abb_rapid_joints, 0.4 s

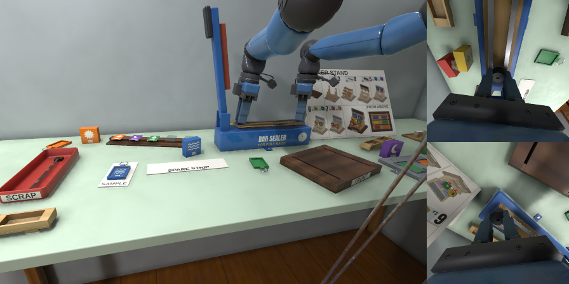R joints -17 27 55 0 -82 -34, 569 -70 103, 0 0 -100, -78 63 0, 25. L joints -10 25 59 -9 -85 94, 570 165 104, 1 15 -99, -99 12 1, 25. Torso joints 845. Base. Camera -110 443 299, 90 -24 -37, -25 -97 3
T_ROB_R: MoveAbsJ [-16.5,27.4,55.1,0.2,-82.3,-34.4], vmax, fine, tool0;
T_ROB_R: g_MoveTo 25.2;
T_ROB_L: MoveAbsJ [-9.9,24.7,59.2,-8.8,-85.2,93.7], vmax, fine, tool0;
T_ROB_L: g_MoveTo 25.5;
Set_torso [845.0];
Set_base [0.0,0.0,0.0];

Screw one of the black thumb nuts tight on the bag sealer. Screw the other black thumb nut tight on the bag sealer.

T_ROB_R: MoveAbsJ [-16.6,27.7,54.5,0.0,-82.0,20.2], vmax, fine, tool0;
T_ROB_R: g_MoveTo 17.8;
T_ROB_L: MoveAbsJ [-9.8,25.3,58.1,-9.0,-85.4,40.7], vmax, fine, tool0;
T_ROB_L: g_MoveTo 18.4;
Set_base [0.1,0.0,0.0];
